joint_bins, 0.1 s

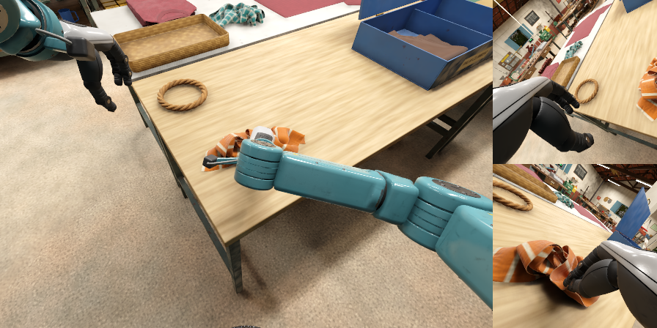R joints 62 14 -76 101 4 -95 93, 542 -23 52, 25 7 -97, 93 -30 22, 0, tips 12 46 123, 21 45 124, 3 49 126. L joints 67 42 -32 122 48 -106 43, 518 227 262, 8 0 -100, -99 6 -8, 50, tips 15 -14 124, 21 -79 125, 4 -79 125. Torso joints 269. Base. Head 0 52. Camera 158 0 516, 61 0 -79, 0 -100 0

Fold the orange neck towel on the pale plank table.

131 131 132 132 133 130 122 1 128 128 128 128 128 128 128 128 128 128 128 128 128 128 128 128 132 128 128 128 128 128 128 128 128 128 128 128 128 128 128 128
